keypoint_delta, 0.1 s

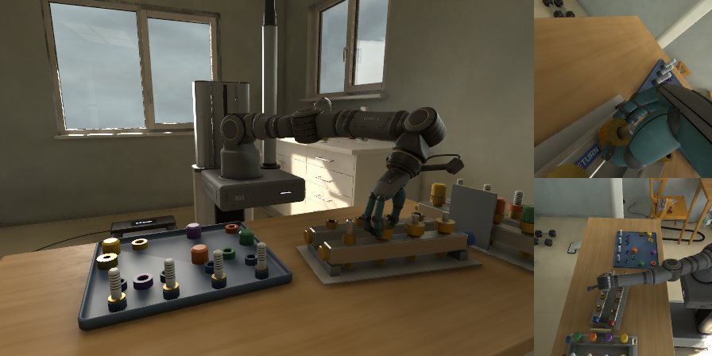R 225 223 570, 0 100 0, -88 0 -47, 29, tips 10 18 104, 20 60 105, 5 61 105. Base. Camera 307, 0 21 98, 100 0 0

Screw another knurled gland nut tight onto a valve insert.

R500499501501500508500500492t500499500i500501500m500501500 B500500500
